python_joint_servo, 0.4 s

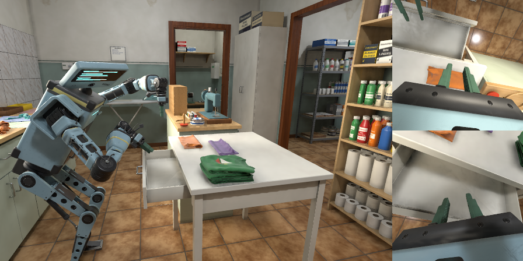R joints 73 33 -58 135 10 -105 33, 494 -143 845, 74 -5 -67, 34 -84 43, 40. L joints 146 11 -102 68 -65 93 56, 580 53 1028, 1 -1 -100, -2 100 -1, 27. Torso joints 341. Base. Camera 507 -1433 1291, 20 95 -25, 98 -20 1
right.servo_j([1.276, 0.573, -1.020, 2.350, 0.178, -1.835, 0.568])
right.gripper.move(0.040)
left.servo_j([2.553, 0.196, -1.774, 1.179, -1.139, 1.621, 0.977])
left.gripper.move(0.027)
torso.move(0.341)
base.move(0.000, 0.000, 0.000)

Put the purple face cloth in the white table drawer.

right.servo_j([1.204, 0.589, -0.892, 2.330, 0.239, -1.807, 0.739])
